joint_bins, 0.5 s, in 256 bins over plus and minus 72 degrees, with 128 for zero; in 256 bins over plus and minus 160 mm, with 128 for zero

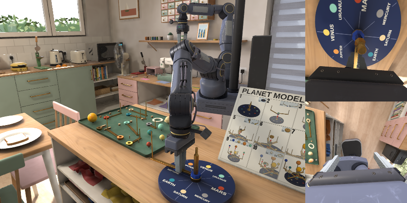R joints -19 6 15 91 -18 94 34, 353 -131 1248, 0 0 -100, 0 -100 0, 110. L joints 80 52 -36 50 34 65 60, 17 790 881, -1 0 -100, 21 98 0, 11. Torso joints 578. Base. Camera -215 1416 1317, 45 -85 -29, -89 -46 -3

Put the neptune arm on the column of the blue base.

128 128 128 128 128 128 128 255 128 128 128 128 128 128 128 60 128 128 128 128
